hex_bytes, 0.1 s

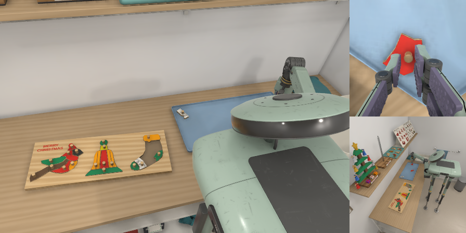R 591 921 1023, -1 100 0, -84 -1 54, 19. Base. Camera 976, 4 72 70, 100 -6 0

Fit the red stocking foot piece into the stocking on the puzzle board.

7FE7FC801800800800D82800800800
